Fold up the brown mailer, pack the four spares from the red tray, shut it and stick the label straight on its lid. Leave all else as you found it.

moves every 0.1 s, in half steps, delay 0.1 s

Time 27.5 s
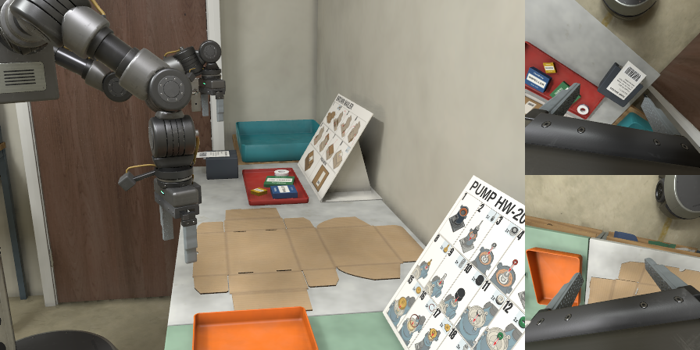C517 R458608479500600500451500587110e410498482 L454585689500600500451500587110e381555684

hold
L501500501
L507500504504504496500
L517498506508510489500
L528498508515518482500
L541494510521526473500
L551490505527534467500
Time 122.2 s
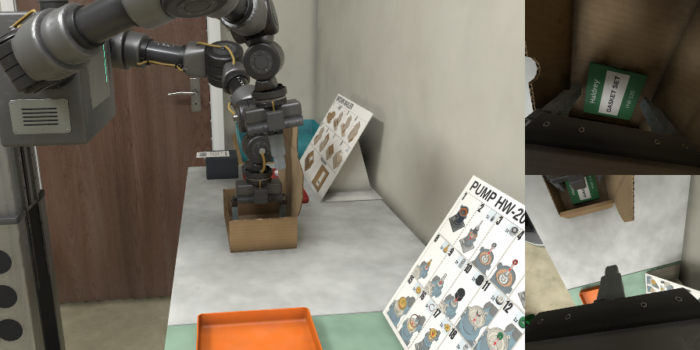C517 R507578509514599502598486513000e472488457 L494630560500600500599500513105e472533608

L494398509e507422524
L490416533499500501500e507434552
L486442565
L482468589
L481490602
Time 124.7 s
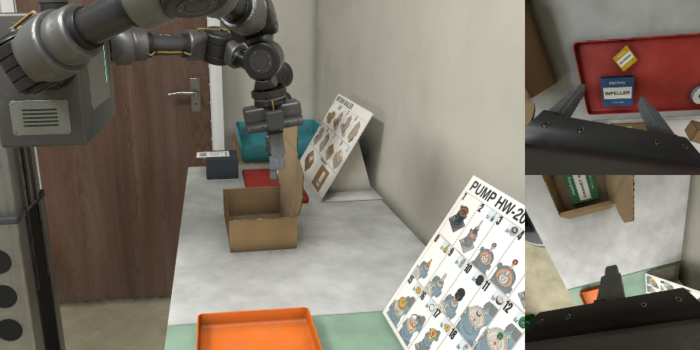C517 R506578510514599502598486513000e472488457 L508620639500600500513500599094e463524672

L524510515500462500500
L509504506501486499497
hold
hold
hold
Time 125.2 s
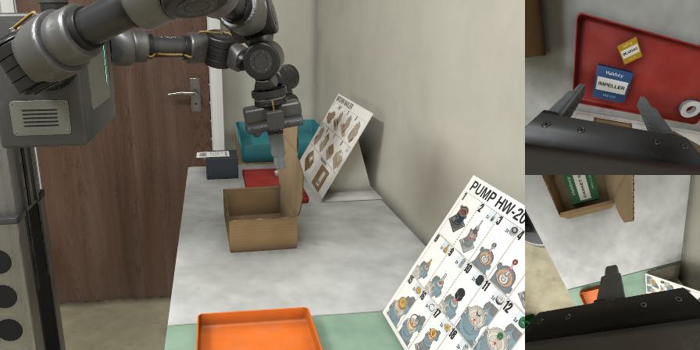C517 R506578510514599502598486513000e472488457 L512621642500600500490500599094e464527670

hold
hold
L503534497500500500496
L503564494
L501564496
L501542499
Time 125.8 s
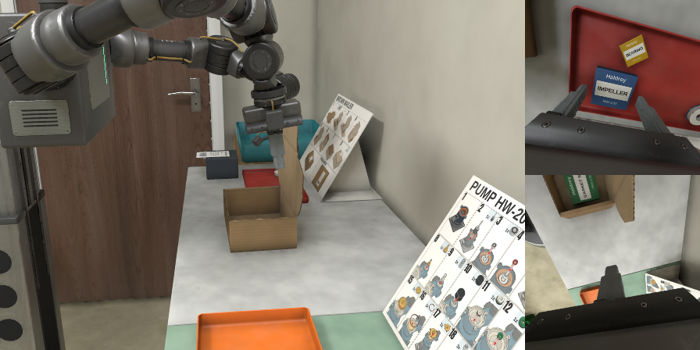C517 R506577510514599502598486513000e472489457 L512630641500600500490500600087e465531667

L500528500
L497524500
L499516501
hold
hold
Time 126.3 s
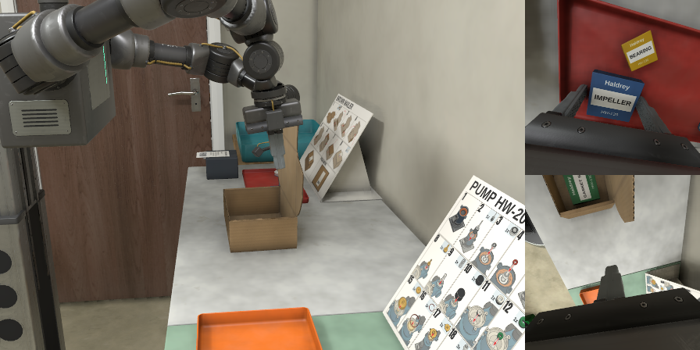C517 R506577510514599502598486513000e472488457 L512636641500600500490500600087e465537665

L499500499500500500460
L499498499500500500460
L500500500500500500460
L500500500500500500460
L500500500500500500490
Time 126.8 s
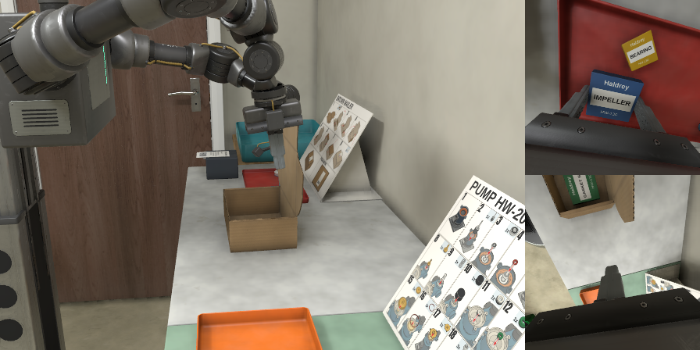C517 R506577510514599502598486513000e472488457 L512636641500600500490500600075e465537665

L500500500500500500490
L500500500500500500490
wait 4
L497458500500504500500
L494418500500510500500e495440525
L482414499500526500500e488432533
L466436497499544501500e488448533
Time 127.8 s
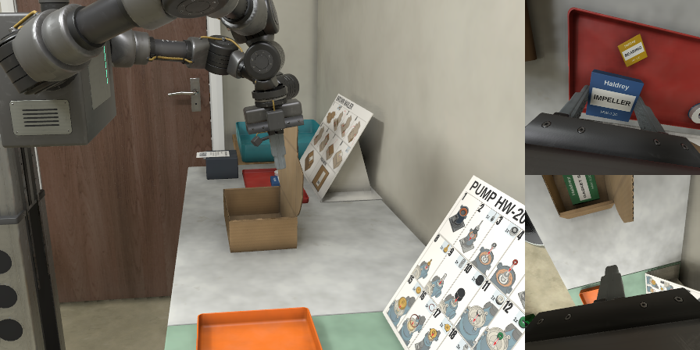C517 R507578510514599502598486513000e472488457 L512626641501600500496500600075e464531668

L456458499499556501500e485462535
L455472497500560500500e485468533
L453478499500564500500
L453478499500564500500
L452480498500564503500
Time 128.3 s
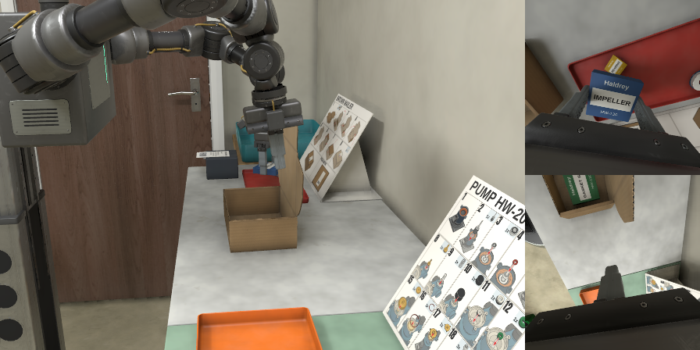C517 R507578510514599502598486513000e472488457 L500616641501600500548500588075e460520677

L452480495501564501500
L452482495500564500500
L453482493500564500500e486472517
L456482485499562501500
L460480472499560501500
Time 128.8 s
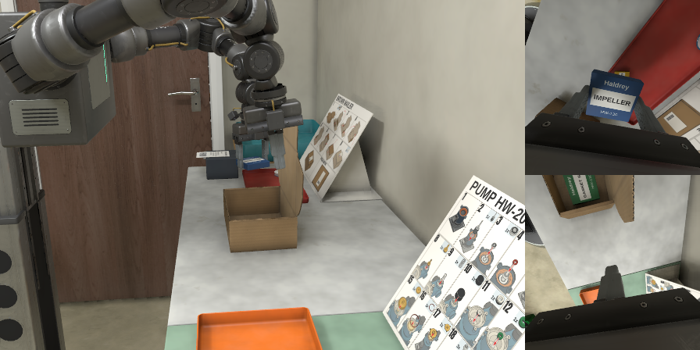C517 R506577510514599502598486513000e472488457 L488612639501600500589499546075e456515683

L471486455501550501500
L487488436501536501500
L501494417500520500500
L512496402500508500500e547498418
L519498395e549498408
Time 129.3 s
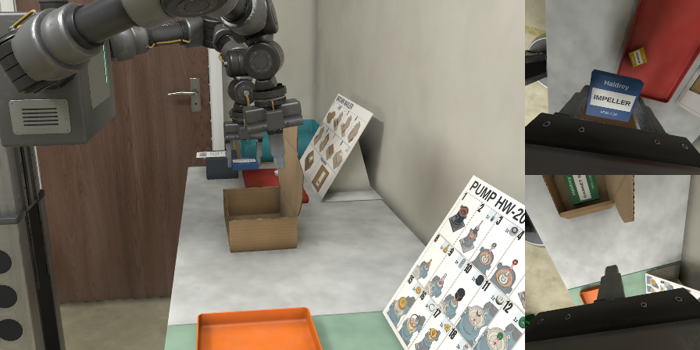C517 R506578510514599502598486513000e472488457 L483609623500600500599500514075e461512675

L520498394e543502408
L520498394e538504405
L519502398
L519510401
L518524408
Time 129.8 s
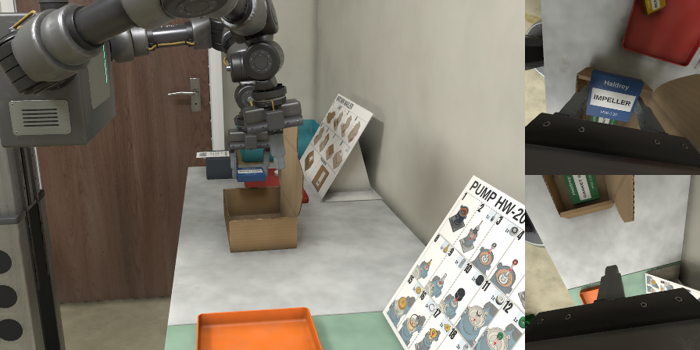C517 R506578510514599502598486513000e472488457 L488609596499600500599500513075e471512650

L514556435
L508586466
L506600491e501570476
L504598501e497562483
L501572504
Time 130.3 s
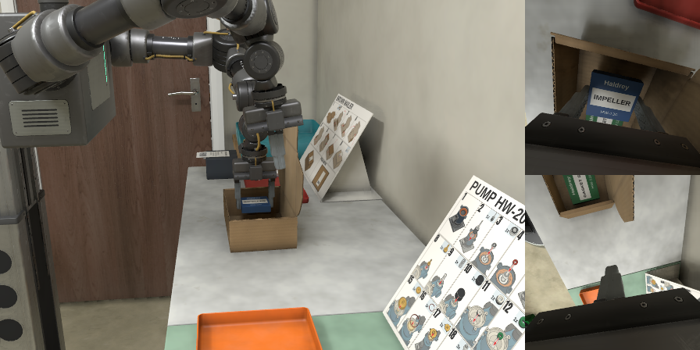C517 R506578510514599502598486513000e472488457 L491628583499600500599501513075e474526633

L500542503499500499514
L499516501499500499511
L499504501
hold
hold
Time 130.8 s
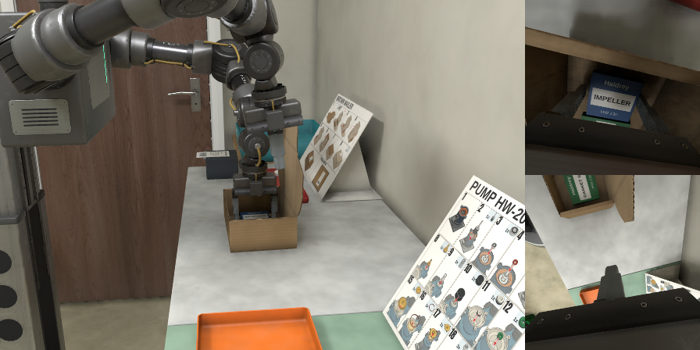C517 R506578510514599502598486513000e472488457 L491636584500600499599500513086e474533632

hold
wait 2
L499454501
L497408500
L496386501
L493394510
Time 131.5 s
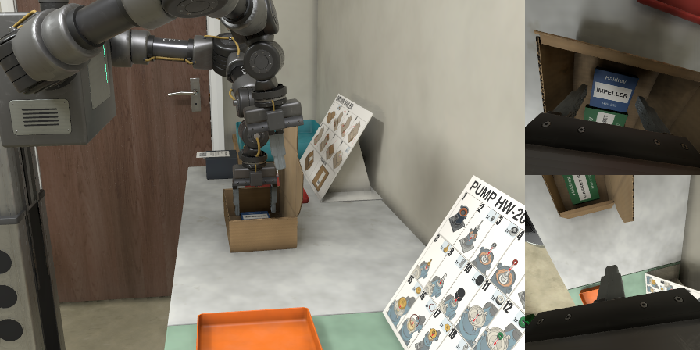C517 R507578510514599502598486513000e472488457 L491627584500600499599500514086e474527634

L489420543e492434548
L482450575
L477476601
L477492609
L478500610501502501500
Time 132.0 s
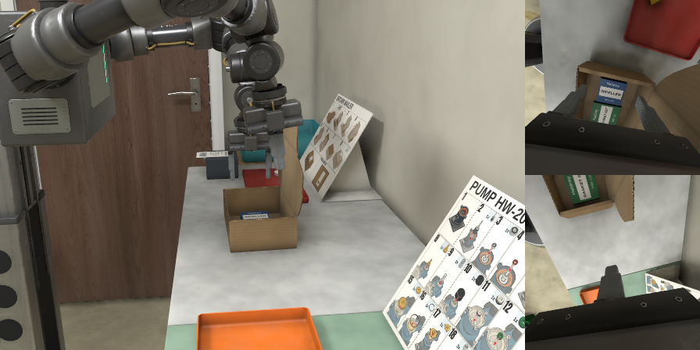C517 R506578509514599502598486513000e472488457 L488609597500600499599500514086e471513650

L482502609501504501497
L494504609501510501500e457492587
L506508610500516500500e455492577
L521512607500522500500
L532516604500528500495
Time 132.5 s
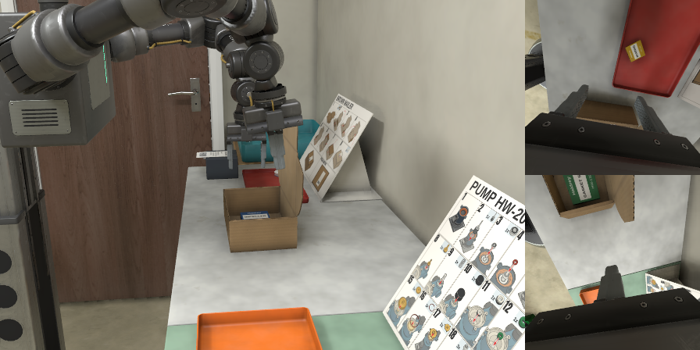C517 R506578510514599502598486513000e472489457 L485610627500600500600500506083e461512675

L539518603500530500500
L540518602501530499497
L542516603501532499500e480504526
L540516602501532499497e486498517
L540516602501532499500e490512513
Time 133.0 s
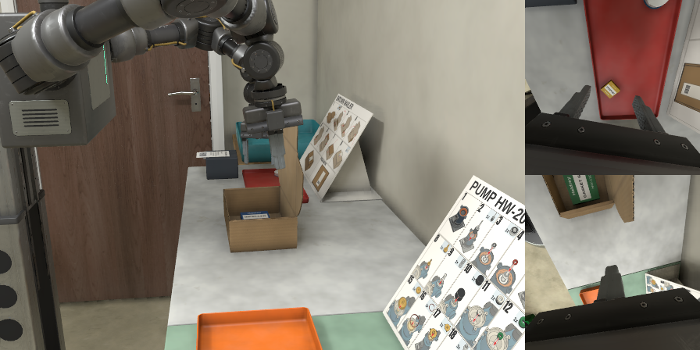C517 R506577510514599502598486513000e472488457 L495614654500600499598500479075e453513686

L540518602501532499497e493528510
L539518603500532500500e497536509
L540518604500532500497e507536496
L542518603501532499500e517538483
L539516594501530499500e522540469
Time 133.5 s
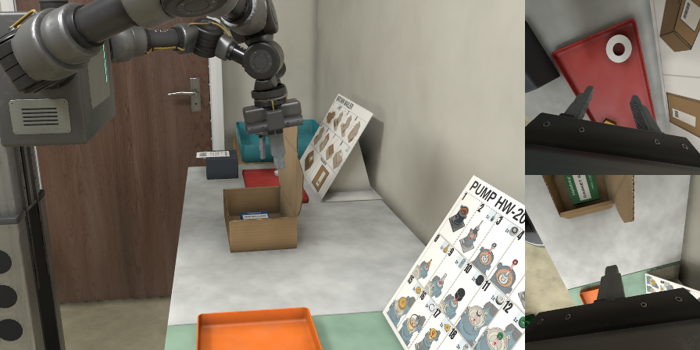C517 R506578510514599502598486513000e472488457 L506619681499600499588500452066e452520687

L523508556501518499500e517526477
L509504520
hold
hold
hold
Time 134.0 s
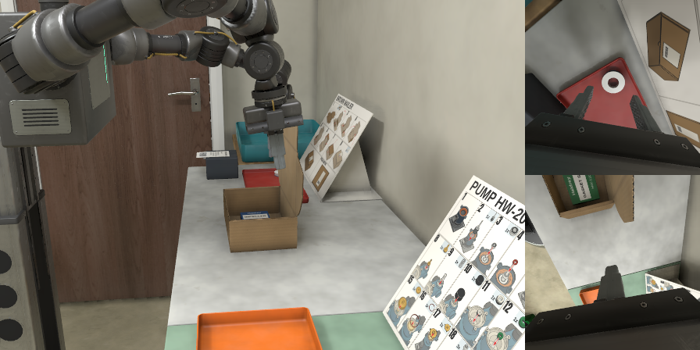C517 R506578510514599502598486513000e472488457 L511621695500600500580500440066e456525683

hold
L500536500500506500497
L500566500500512500500
L500564500
L503540500
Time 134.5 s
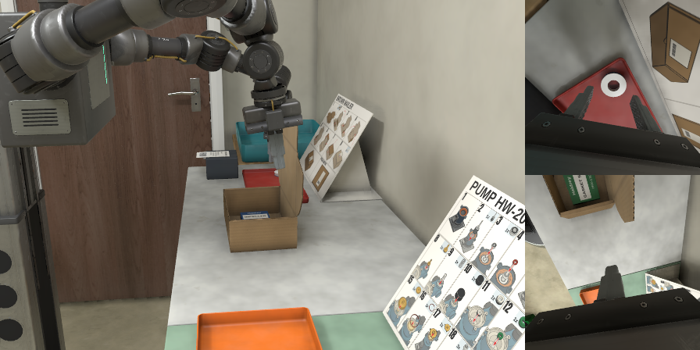C517 R506577510514599502598486513000e472488457 L511628694500600500578500437064e457530681

L500528500
L499524499
L499516499
hold
hold
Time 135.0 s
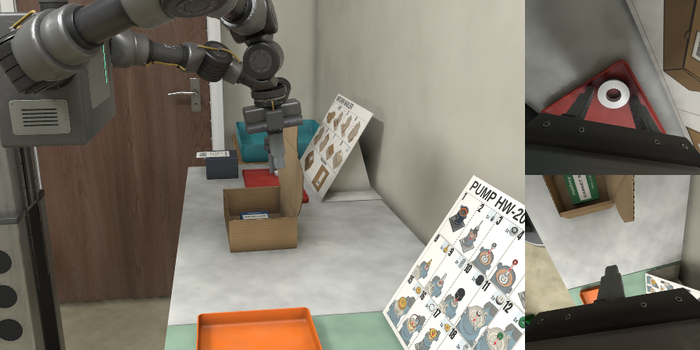C517 R506577510514599502598486513000e472488457 L511636694500600500577500436063e458537677

L500498500500500500460
L500498500500500500460
L500500500500500500460
L500500500500500500490
L500500500500500500490
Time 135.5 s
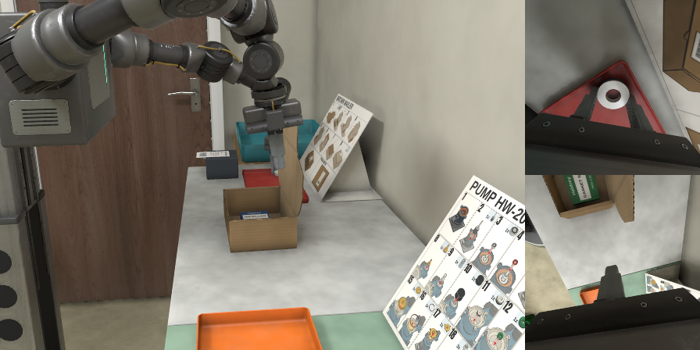C517 R506577510514599502598486513000e472488457 L511636694500600500577500436049e458537677

L500500500500500500490
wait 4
L500456497
L496416490500498500500
L484412465500488500500
L470438434500478500500
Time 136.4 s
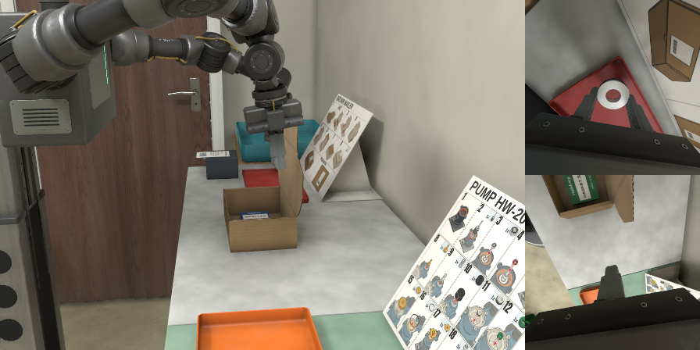C517 R507578510514599502598486513000e472488457 L511625693500600500578500438049e456530682

L464460414499470501500
L461474406499468501500e482482524
L460482401499468501500e490484513
L460484401499466501500
L457482401499466501500
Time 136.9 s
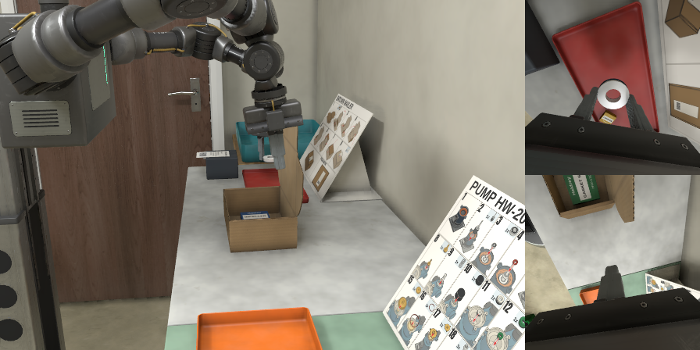C517 R506577510514599502598486513000e472489457 L501617670500600500592500461049e450521690

L457484401499466501500
L460484401499466501500
Re500498500 L461484403499468501500e525484472
L461484403499468501500e529476464
L463484401500468500500e535476453
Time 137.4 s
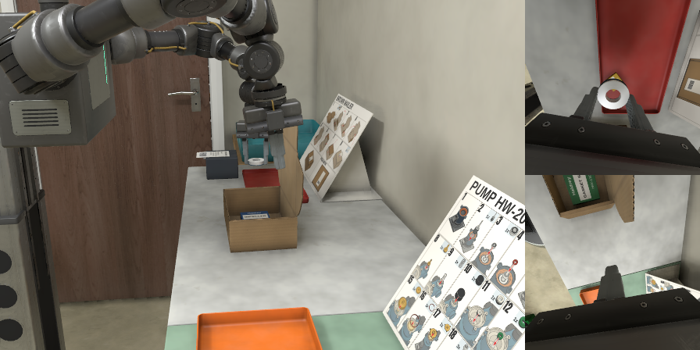C517 R506577510514599502598486513000e472488457 L490612644500600500600500491049e453520687

L468486398500472500500e541480442
L475488397499476501500e543484433
L491490395499484501500
L502496395499490501500
L512498394e543490405
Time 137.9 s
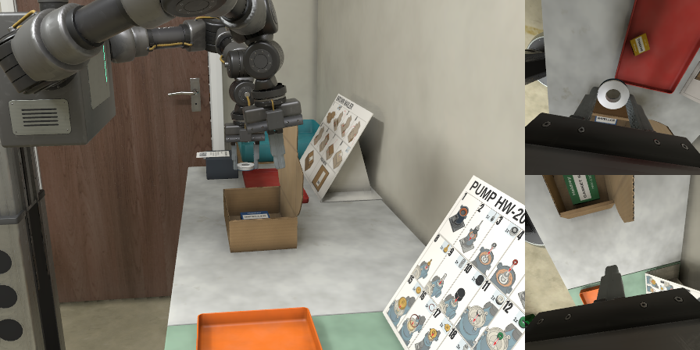C517 R506577510514599502598486513000e472488457 L484609617500600500599500512049e463515671

L519498395e539480395
L519498395e532488399
L519500395
L520498397
L520500397
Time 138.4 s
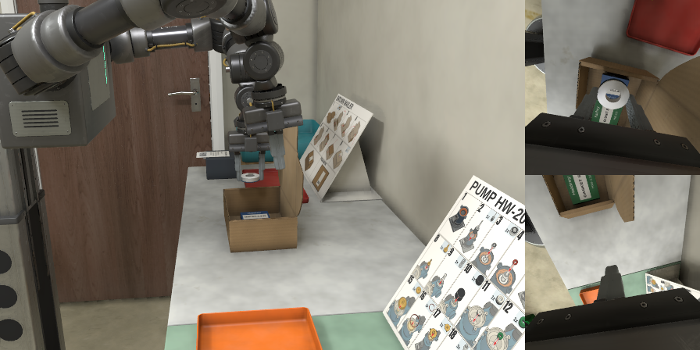C517 R506578510514599502598486513000e472489457 L489609589500600500599500513049e473514644

L518504397
L518512399
L515542422e499530415
L512574450
L508594480
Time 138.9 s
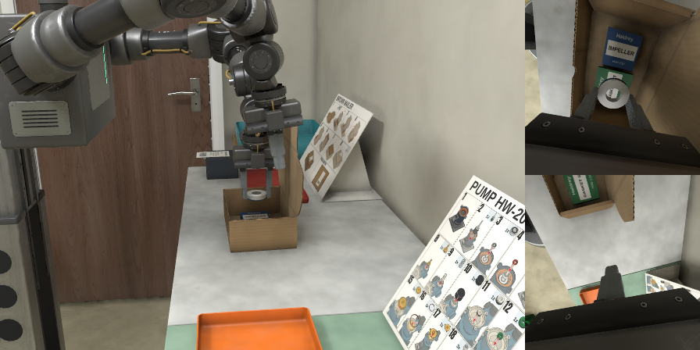C517 R506578509514599502598486513000e472488457 L493615564499600500599501513049e475518618

L506596497
L503572503
L500544503501500499514
L499518501
hold
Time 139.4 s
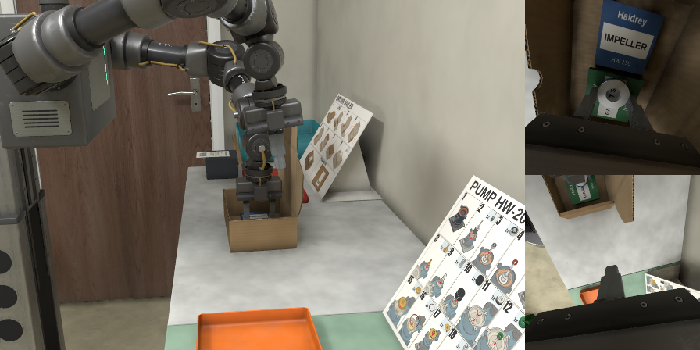C517 R506578510514599502598486513000e472489457 L494633563500600500599500513057e473533612

hold
hold
hold
hold
hold
L500454500
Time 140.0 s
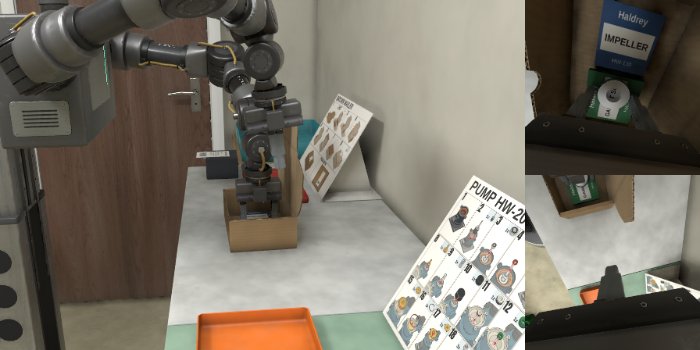C517 R506578510514599502598486513000e472489457 L494633563500600500599500513063e473533612

L499410501
L496392507
L490400518
L488428552e503430562
L482466586e501448588
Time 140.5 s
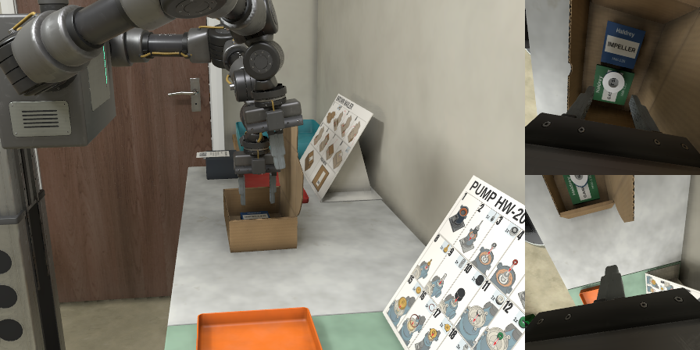C517 R506578510514599502598486513000e472489457 L493613565501600500599499513063e475520618

L480490606e497474603
L480498609e491490606
L478500608e484490605
L478498608e478490605
L478498605e474492598
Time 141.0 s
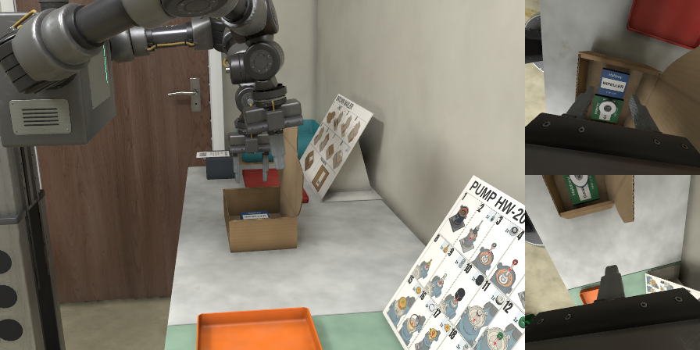C517 R506578510514599502598486513000e472488457 L489609588500600500599500513063e473512643

L480500606500502500500e468494595
L484506605499512501500e464498588
L494510598501522501497
L502516589501540501500
L510522578500554500496
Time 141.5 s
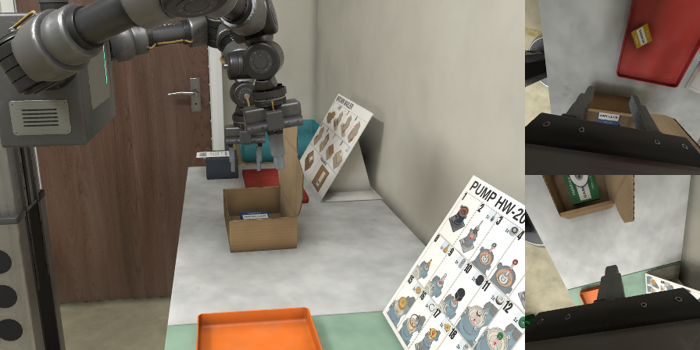C517 R506578510514599502598486513000e472488457 L484609616500600499600500507063e465511668

L515526568500562500500
L519526561501564499500
L522526552500564500500e490502516
L522526549500566500496e494500509
L522526547501566499500e493512513
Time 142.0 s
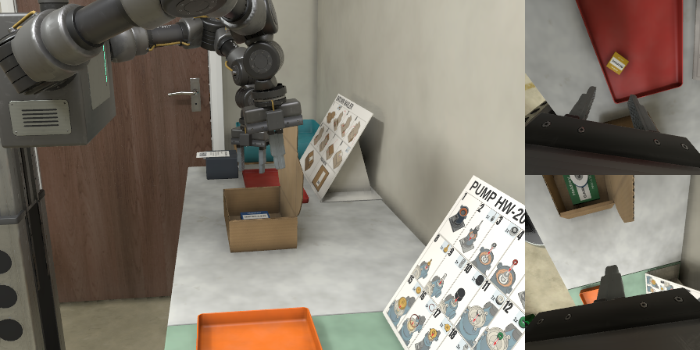C517 R506577510514599502598486513000e472488457 L488616635500600500590500457058e459513678

L520524542501562499500e490522518
L513516530500540500500e492520514
Le496508507
hold
hold
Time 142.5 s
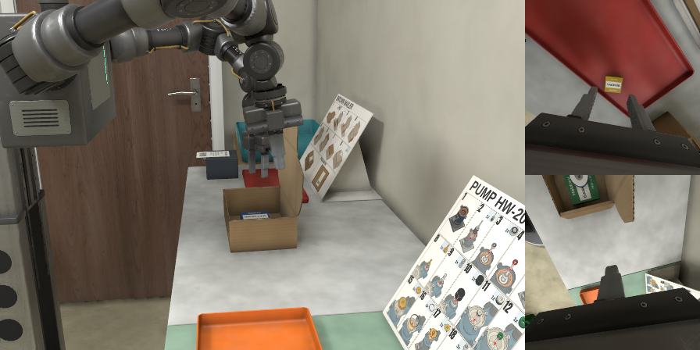C517 R506578510514599502598486513000e472488457 L493621645499600500560500420054e458516680

hold
hold
L499536501500488500495
L497566500500476500500
L499562499500480500500
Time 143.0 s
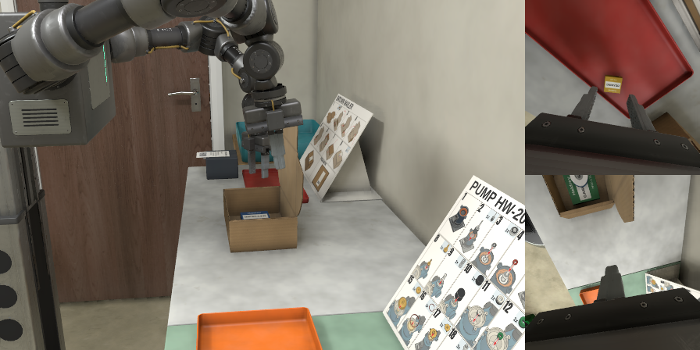C517 R506577510514599502598486513000e472488457 L493622645500600500561500421054e458518680

L501540499
L499528499e499528499
L497526500e494528503
L500516500e497522503
Le499508501
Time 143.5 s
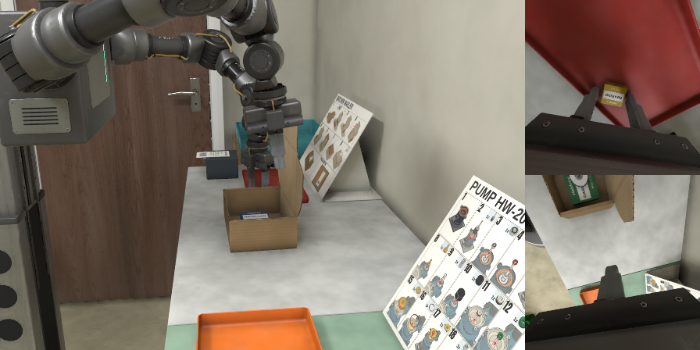C517 R506577510514599502598486513000e472488457 L492635644500600500570500428049e458528679

hold
L500498500500500500460
L497502500500500500460
L500500500500500500460
L500500500500500500490
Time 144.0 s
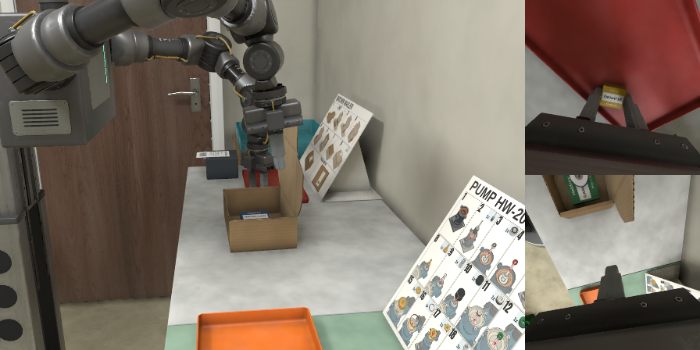C517 R506578510514599502598486513000e472488457 L492636644500600500570500428037e458529679

L500500500500500500490
L500500500500500500490
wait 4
L499456499500498500500
L497416494500492500500
L491410480500474500500
L480430466500456500500
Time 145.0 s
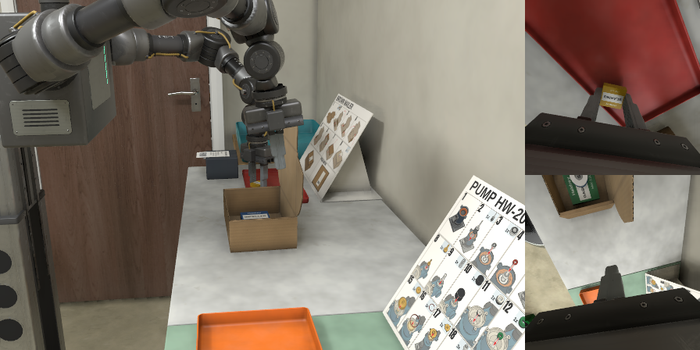C517 R507578510514599502598486513000e472488457 L493630644500600500571500429037e457524681

Re500500500 L477446458500444500500e504474493
L477460455499438501500e510482487
Re500500497 L478468448500436503500e514488480
L478472442500436500500e517494474
L481474431500440500500e524494462
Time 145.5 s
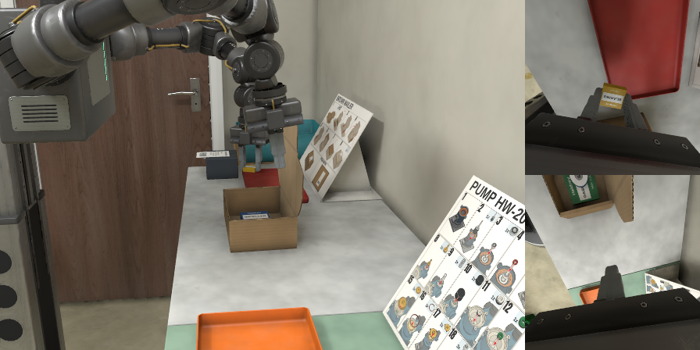C517 R507577510514599502598486513000e473488457 L487614633500600500596500473037e458517679

L490472419500448500500e534476443
L499484407500464503500e542476423
L509492400499480501500e542484412
L518496397500492500500e539498409
L522498398e535504405
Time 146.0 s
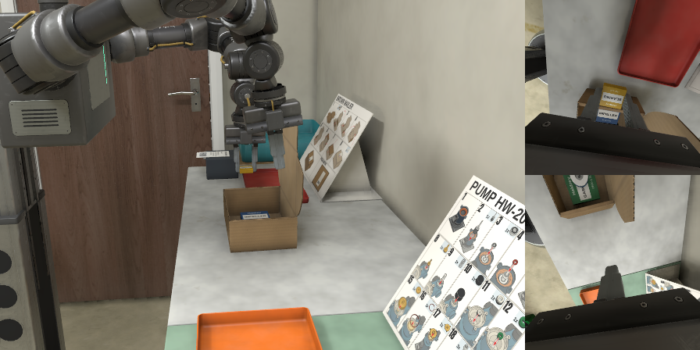C517 R506577510514599502598486513000e472488457 L485609611500600500599500512037e467514663

L520502397
L522508398
L518536416
L514566443
L510590473
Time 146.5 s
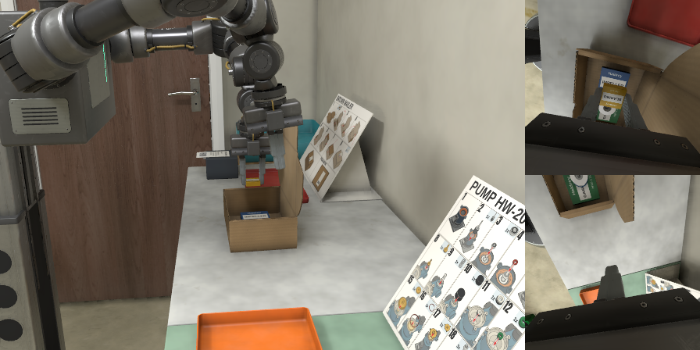C517 R506578510514599502598486513000e473488457 L490610587500600500599500513037e474518638

L506594494
L503572503
L501542504499500499515
L499518501500500500511
L499506501
